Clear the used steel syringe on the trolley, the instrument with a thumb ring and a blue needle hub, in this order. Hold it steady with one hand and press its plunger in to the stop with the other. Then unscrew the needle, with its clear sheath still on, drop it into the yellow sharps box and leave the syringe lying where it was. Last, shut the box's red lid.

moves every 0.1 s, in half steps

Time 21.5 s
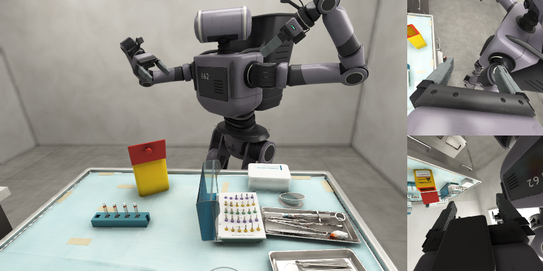C522 R451532501565562456562489577094e414542582 L555512460433561542546490588094e633534457

L500500500500500500497
L495510486502498496500
L488526467507494490491
L481546440513490483500
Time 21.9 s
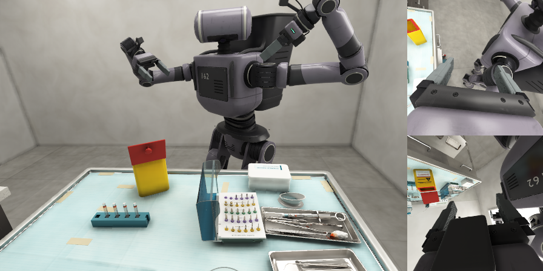C522 R451532501565562456562489577094e414542582 L554516455435563543543484589085e633533456

L473562418516486478486
L468572405519482474500
L467576398519480472494
L469578399518478470500
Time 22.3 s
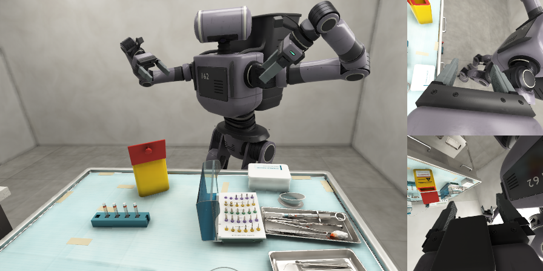C522 R451532501565562456563489577094e414542582 L548530436442568544527465590074e629529450

L471578401518474470495
L473574404515472470500
L475572407514470468494
L477568413514468468500
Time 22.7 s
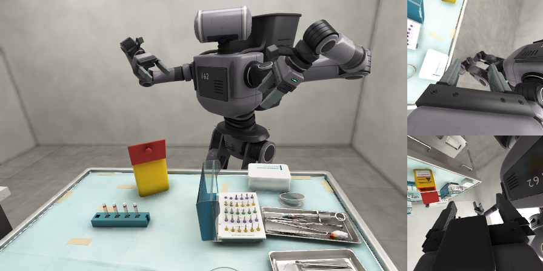C522 R451532501565562456563489577094e414542582 L542546416450575542500451587063e622526439

L479564416514466468494
L483560421512464469500
L485560424511460467495
L489556429509458469500
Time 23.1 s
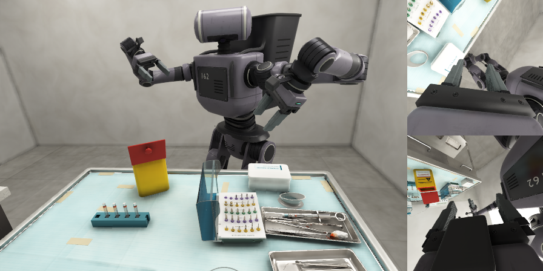C522 R451532501565562456563489577094e414542582 L539558400457582538467447578052e613529429

L492552434508458467497
L495548437508456467500
L496544444507454468497
L500542448505452469500
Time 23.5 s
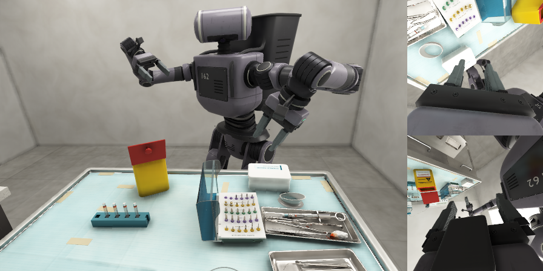C522 R451532501565562456563489577094e414542582 L538568387466589531433454558046e605534422

L503540453503450470500
L506536457502450469500
L509534461502448469496
L511530467499446471500
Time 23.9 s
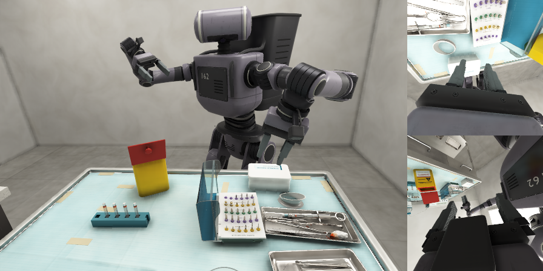C522 R451532501565562456562489577094e414542582 L540576378477595522408471527042e600538419

L516526471496444471500
L519522474496442471500
L519520479495440472496
L523518484490434473500
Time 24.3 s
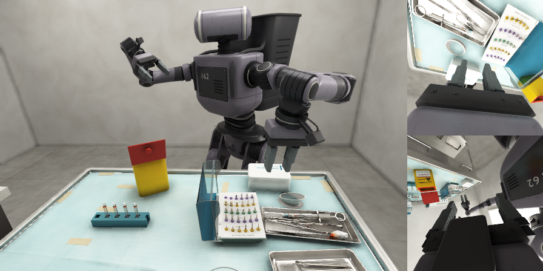C522 R451532501565562456562489577094e414542582 L544580373490599511401491486038e598540418

L527516486487430475500
L528514485482426478500
L530516483477424482496
L530516483474424484500
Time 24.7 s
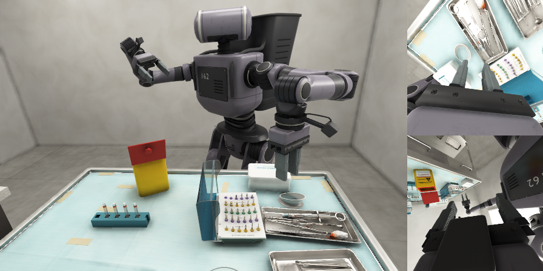C522 R451532501565562456562489577094e414542582 L550583370503600495422499437034e601538419

L528514485472426488500
L528518485473428493500
L529524482470430497496
L527530483472438498500
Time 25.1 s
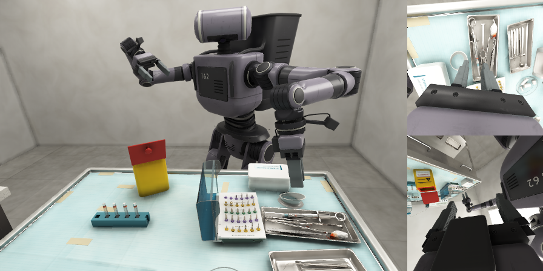C522 R451532501565562456562489577094e414542582 L556588366515596479462486409030e604536421

L524536483474448499500
L523542484483462500500
L520546486488474501500
L515544487493484500500
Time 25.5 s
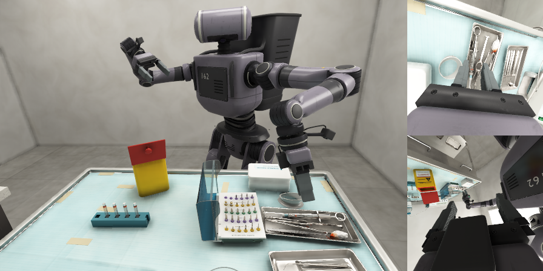C522 R451532501565562456562489577094e414542582 L560597363522593472486474404030e605536422

L509536491496492501500
L505524494
hold
hold
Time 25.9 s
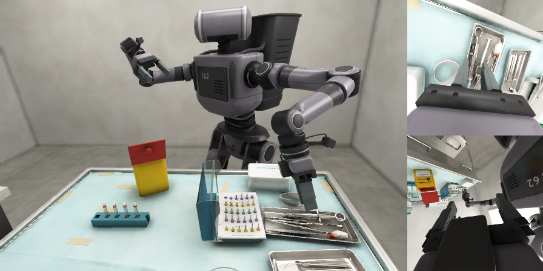C522 R451532501565562456562489577094e414542582 L561601362522593471488473404030e604537421

L498500501500500500487
L500502497
L504508495502498499500
L507512493
L507514493
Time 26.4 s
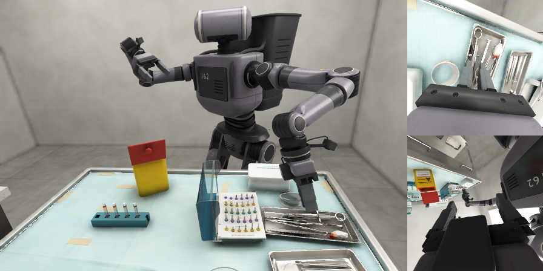C522 R451532501565562456562489577094e414542582 L562602361523593472489474404017e604537421

L505514494
L504516495
L503516498
L502516499
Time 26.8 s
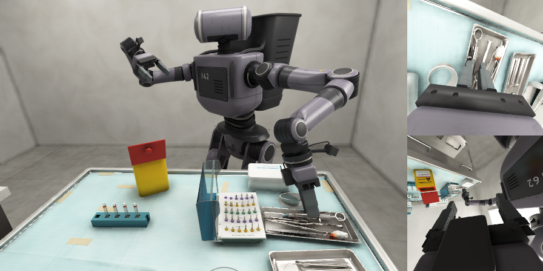C522 R451532501565562456562489577094e414542582 L563606360523593472489474404017e603538421

L499512496
L500508493
L499508491
L499504491
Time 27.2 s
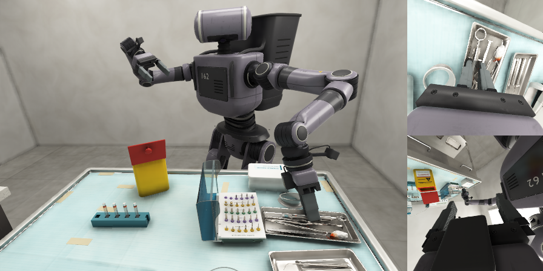C522 R451532501565562456562489577094e414542582 L563607359523593472489474404017e603539420

L499496496
L499492498
L500490500
hold
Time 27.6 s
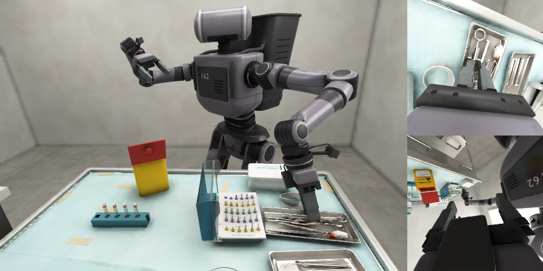C522 R451532501565562456562489577094e414542582 L563606358523593472489474404017e602539420

hold
hold
L499502506500504500500
L498502511498508501500
L499506508
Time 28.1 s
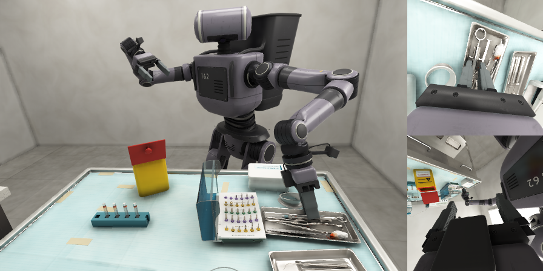C522 R451532501565562456562489577094e414542582 L563606359522593471486473405017e603538421

L500508500500502500500
L498512497
L500510497
L502506499
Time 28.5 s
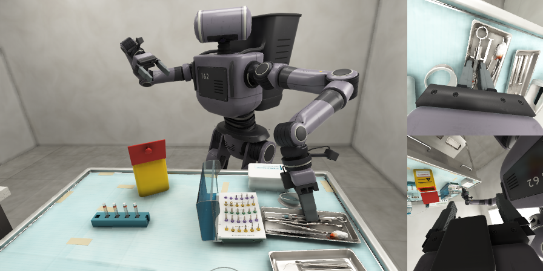C522 R451532501565562456562489577094e414542582 L562608359521593471485473405017e603539421

hold
hold
L502502499499500498483
hold
hold
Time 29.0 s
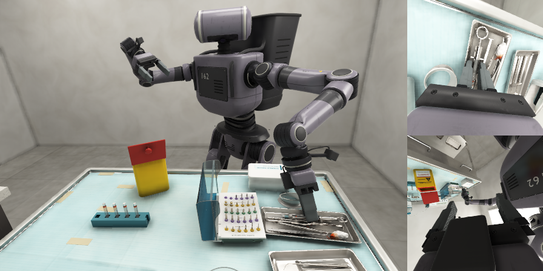C522 R451532501565562456562489577094e414542582 L562608359522593470485473405014e603539421

hold
hold
hold
hold
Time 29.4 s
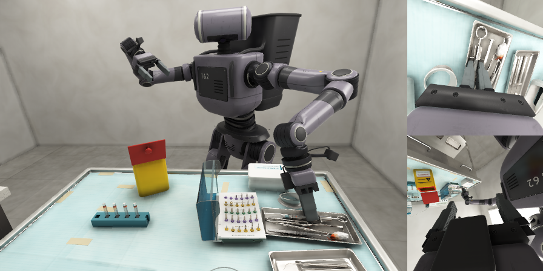C522 R451532501565562456562489577094e414542582 L563608359522593470485473405011e603539421

hold
R495498496509510491500 L500488500
R488498494519522482493 L498472501
R481496494528536470500 L492444503497506500500
